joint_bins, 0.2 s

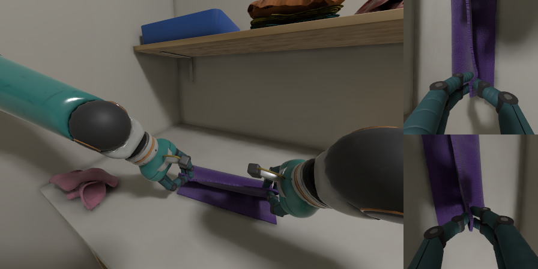R joints 66 36 -79 110 23 -71 91, 476 -6 820, 60 21 -77, 78 4 62, 0, tips 0 -8 146, 12 6 147, -12 5 148. L joints 56 71 -80 128 21 -54 93, 434 207 821, 59 -18 -78, -80 -4 -60, 0, tips 0 9 146, 12 -3 147, -12 -3 148. Torso joints 483. Base. Head 26 24. Camera 191 40 1073, 82 40 -41, 43 -90 0

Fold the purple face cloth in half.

124 127 121 130 114 128 136 0 128 128 128 128 128 128 128 128 128 118 125 128 129 111 126 134 0 128 128 128 128 128 128 128 128 128 128 128 128 128 128 128
